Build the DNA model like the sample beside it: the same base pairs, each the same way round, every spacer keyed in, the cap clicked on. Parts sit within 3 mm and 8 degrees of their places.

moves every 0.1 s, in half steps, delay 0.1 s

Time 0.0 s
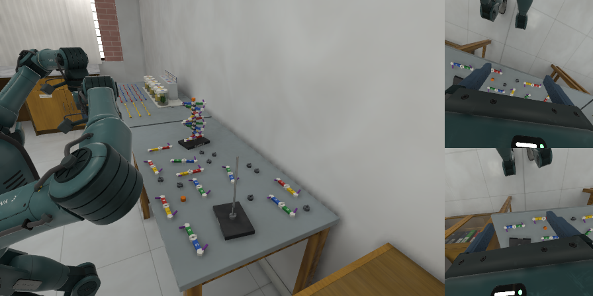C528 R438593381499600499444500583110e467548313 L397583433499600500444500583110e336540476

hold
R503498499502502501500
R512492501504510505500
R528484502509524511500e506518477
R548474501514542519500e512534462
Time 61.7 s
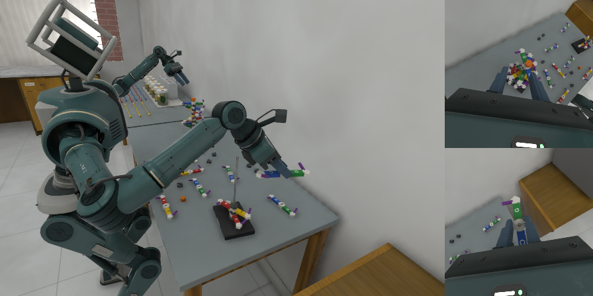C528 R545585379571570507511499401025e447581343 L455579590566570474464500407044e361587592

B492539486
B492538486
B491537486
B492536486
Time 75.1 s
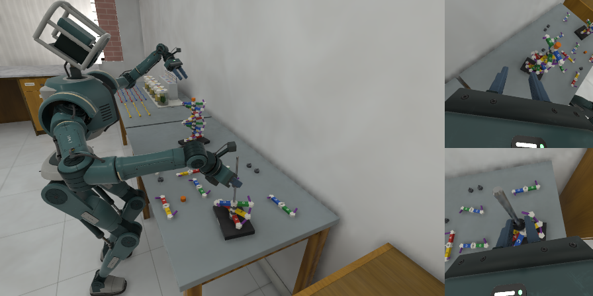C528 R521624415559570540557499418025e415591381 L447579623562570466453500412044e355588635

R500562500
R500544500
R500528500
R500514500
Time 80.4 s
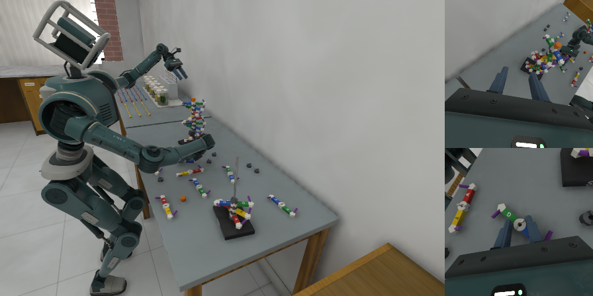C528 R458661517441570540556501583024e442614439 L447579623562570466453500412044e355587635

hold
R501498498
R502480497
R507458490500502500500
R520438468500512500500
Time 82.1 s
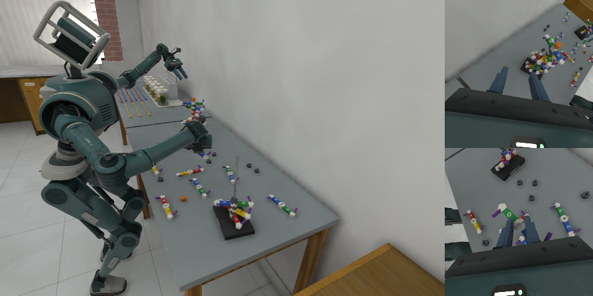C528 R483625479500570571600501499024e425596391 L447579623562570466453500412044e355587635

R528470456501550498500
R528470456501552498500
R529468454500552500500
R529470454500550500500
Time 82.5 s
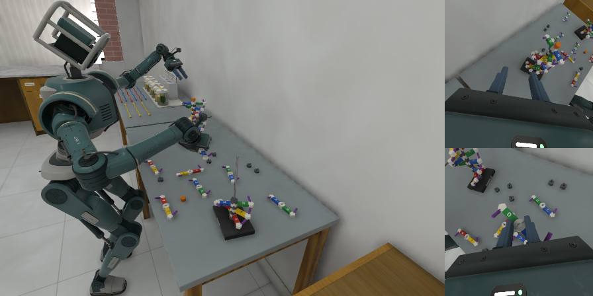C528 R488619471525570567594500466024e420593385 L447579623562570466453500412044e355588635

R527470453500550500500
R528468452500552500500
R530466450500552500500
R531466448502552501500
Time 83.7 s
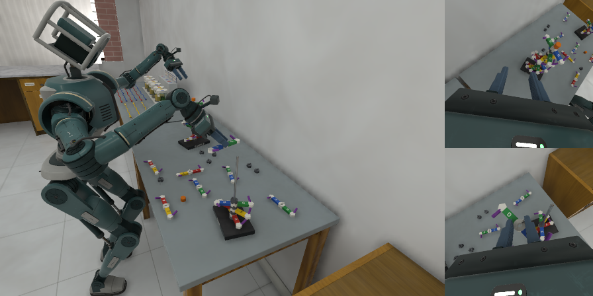C528 R512592431571570507510499401024e420582384 L447579623562570466453500412044e355587635

R517480468498514499500
R509490484
R502496497
hold
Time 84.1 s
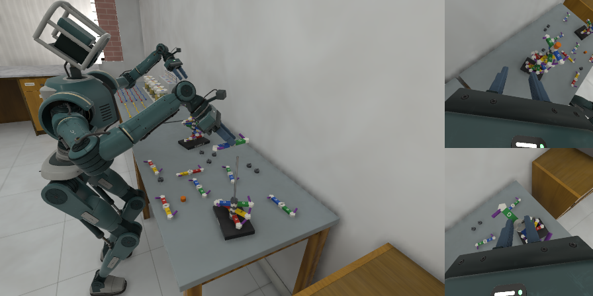C528 R516587423571570498499499400024e422581386 L447579623562570466453500412044e355587635

hold
hold
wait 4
R510502482500498500500
R518502466500496500500
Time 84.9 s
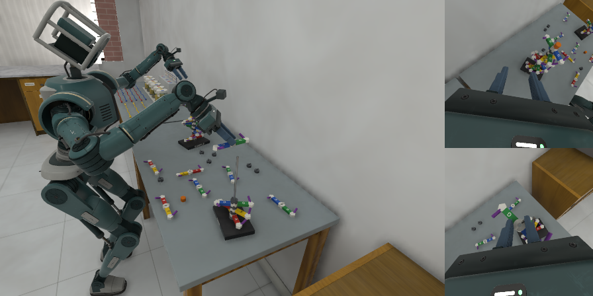C528 R517587423571570499499499400024e422581386 L447579623562570466453500412044e355588635

R521510459500494500500
R521518463
R514522476500498500500
R504520491
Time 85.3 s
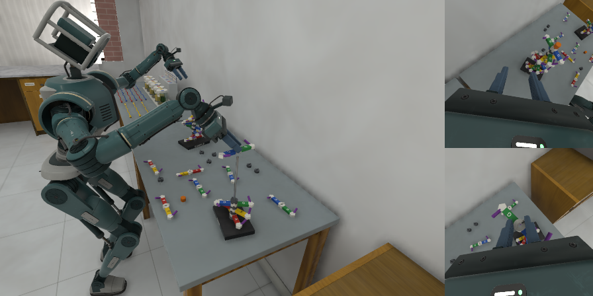C528 R521590415571570501502499400024e421582385 L447579623562570466453500412044e355588635

R500520500
R499524502
R500542500
R500560500
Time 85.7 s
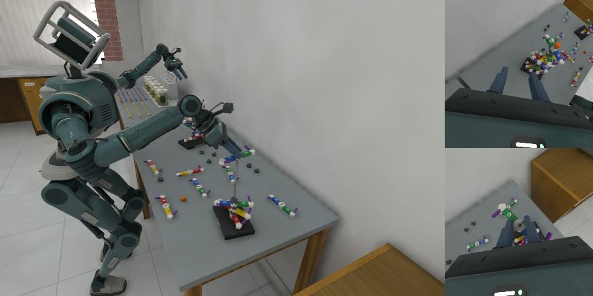C528 R521597415571570501503499400024e419584384 L447579623562570466453500412044e355587635

R500574500
R500582500
R500586500
R500586500
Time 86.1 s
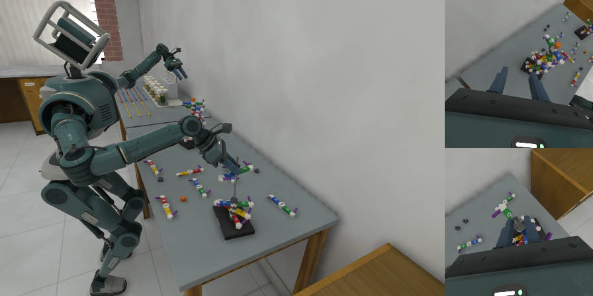C528 R521612415571570501503499400024e417587382 L447579623562570466453500412044e355587635

R500584500
R500582500
R500570500
R499554502
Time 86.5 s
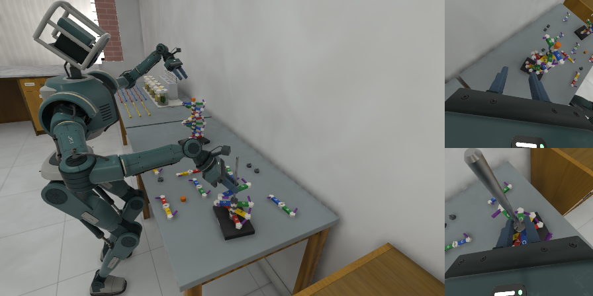C528 R521630415571570501503499400024e415591381 L447579623562570466453500412044e355587635

R499534502e500500500
R500520500
R500508500
hold
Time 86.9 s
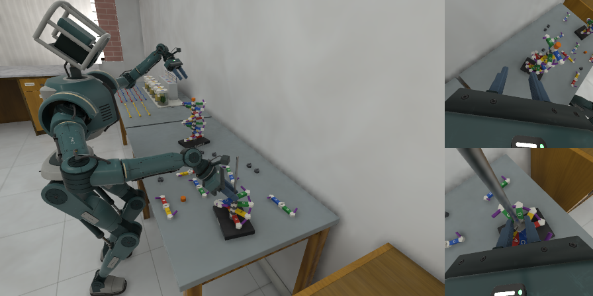C528 R521636415571570501503499400024e415593381 L447579623562570466453500412044e355588635

hold
R500504500500500500520
hold
hold
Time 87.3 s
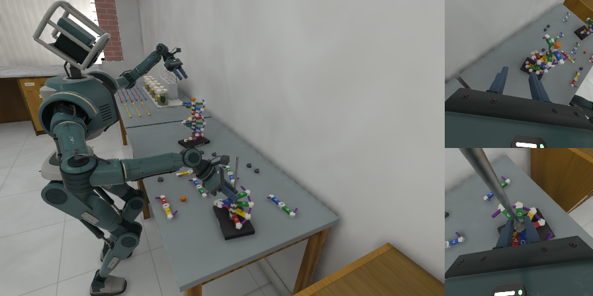C528 R521637415572570501503499400033e415593381 L447579623562570466453500412044e355588635

hold
hold
hold
R492492502
R476478503
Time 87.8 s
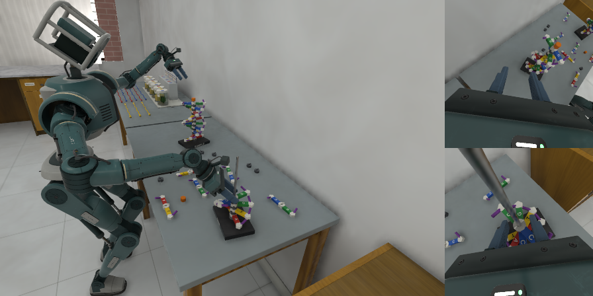C528 R521637415571570501503499400044e415593381 L447579623562570466453500412044e355588635

R457470517500496500500
R440470538500492500500
R431484564500486500500
R438500586500482500500
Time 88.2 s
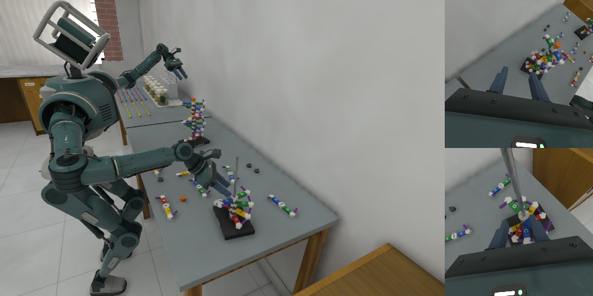C528 R510631421572570504507499400044e408589377 L447579623562570466453500412044e355588635

R452514605502476501500
R467520623502470501500
R478522631499462502500
R489522633499456502500e549524534
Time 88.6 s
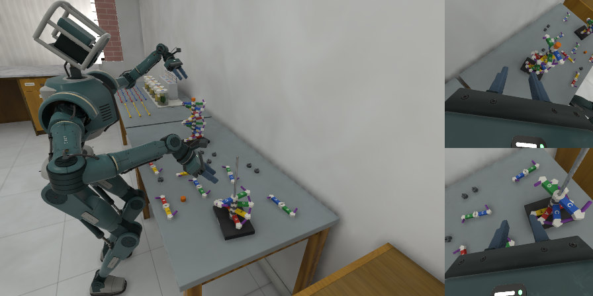C528 R501633441570570516523500403044e410592379 L447579623562570466453500412044e355588635

R492520631500452500500
R494518625501448498500
R497518621502448501500
R500518619502448501500
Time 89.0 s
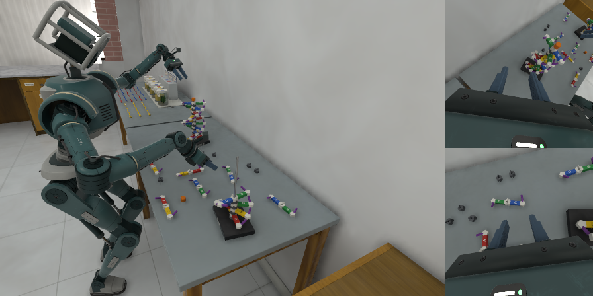C528 R498638472557570542560499420044e424598390 L447579623562570466453500412044e355587635

R501518622500450500500
R500520626500450500500e559514577
R501520629500454500500
R502520628501460498500
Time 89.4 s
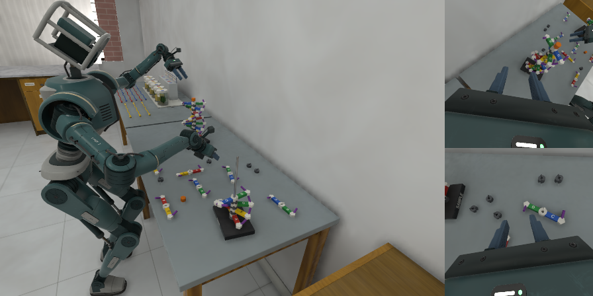C528 R498642499537571560585501447044e437602408 L447579623562571466453500412044e355587635

R500524626501466498500
R503526623498472499500
R502528613498478499500
R501530593500484500500
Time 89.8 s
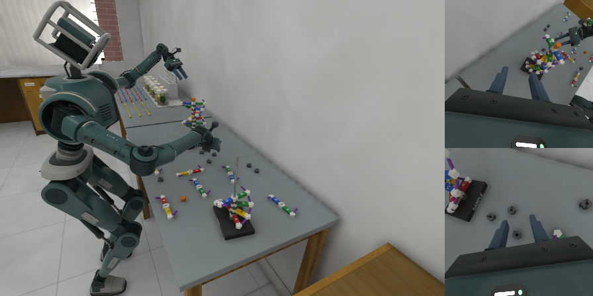C528 R498648527521570568595500470044e444606431 L447579623562571466453500412044e355587635

R503532563500492500500
R502530533
R501522513501500498500
hold
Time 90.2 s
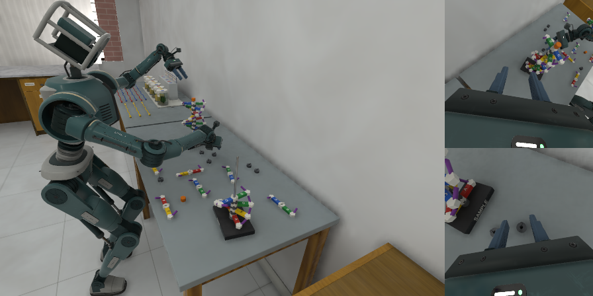C528 R498654539517570569597500475044e444609441 L447579623562571466453500412044e355587635

R501502498
R501500498
hold
R500510500
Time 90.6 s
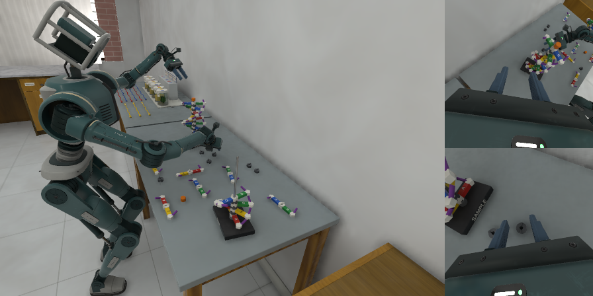C528 R498655539518570569597500475044e444609441 L447579623562570466453500412044e355587635

R498526499500498500500
R498536499
R501534498
R500524500500500500471
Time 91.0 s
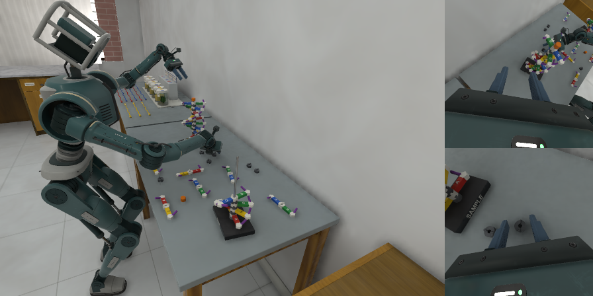C528 R498661539517570569597500476044e443613442 L447579623562571466453500412044e355587635

R500510500
hold
hold
hold
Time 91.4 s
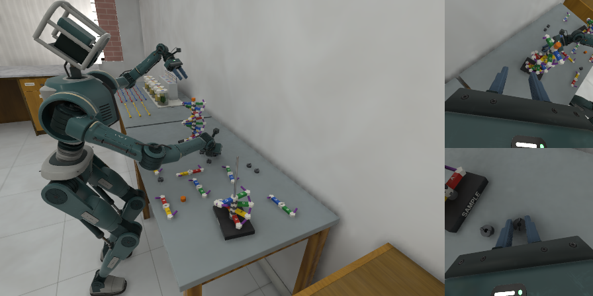C528 R498662539517570569597500476024e443613443 L447579623562570466453500412044e355587635

hold
R499490497
R500470493
R504448476500502500500
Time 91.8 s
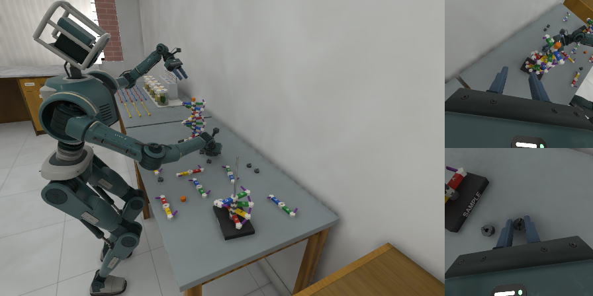C528 R498661538517570569597500476024e443613442 L447579623562570466453500412044e355587635

R509432448500508500500
R512426423500514500500
R513426404500520500500
R514430395499526502500
